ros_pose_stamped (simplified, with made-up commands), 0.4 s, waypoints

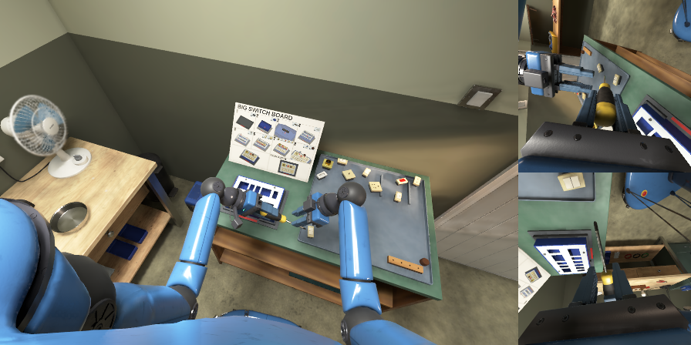R 472 -38 205, -5 57 -82, -100 -9 0, 29. L 465 51 217, 9 -81 -58, -5 57 -82, 29. Base. Camera 102 15 945, 58 13 -80, 21 -98 0
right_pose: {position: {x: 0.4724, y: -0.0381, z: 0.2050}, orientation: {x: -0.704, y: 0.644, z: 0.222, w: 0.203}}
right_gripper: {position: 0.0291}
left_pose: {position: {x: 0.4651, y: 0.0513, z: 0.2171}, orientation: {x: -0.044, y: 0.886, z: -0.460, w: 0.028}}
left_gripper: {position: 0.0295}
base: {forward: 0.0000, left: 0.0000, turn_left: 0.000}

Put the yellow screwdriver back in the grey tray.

right_pose: {position: {x: 0.4702, y: -0.0183, z: 0.1762}, orientation: {x: -0.702, y: 0.645, z: 0.224, w: 0.204}}
left_pose: {position: {x: 0.4650, y: 0.0514, z: 0.2173}, orientation: {x: -0.044, y: 0.886, z: -0.461, w: 0.028}}
left_gripper: {position: 0.0003}
base: {forward: 0.0002, left: 0.0000, turn_left: 0.000}
